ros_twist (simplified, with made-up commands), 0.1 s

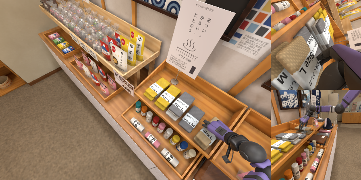R 312 -502 1099, 13 -41 -90, 96 29 0, 70, tips 15 7 122, 23 93 122, 6 90 123, -8 29 65, -18 31 57. Base. Camera 267 -25 1807, 53 -20 -82, -35 -94 0

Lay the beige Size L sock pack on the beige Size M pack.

twist: {linear: {x: -0.011, y: -0.006, z: -0.073}, angular: {x: 0.00, y: 0.00, z: 0.00}}
gripper: {position: 0.056}
thumb: {thumb_x: 0.000, thumb_y: -0.029, thumb_z: 0.000}
index: {index_x: 0.000, index_y: 0.000, index_z: 0.000}
middle: {middle_x: 0.000, middle_y: 0.017, middle_z: 0.001}
ring: {ring_x: 0.000, ring_y: 0.000, ring_z: 0.000}
little: {little_x: 0.000, little_y: 0.000, little_z: 0.000}
cmd_vel: {linear: {x: 0.000, y: 0.000}, angular: {z: 0.00}}
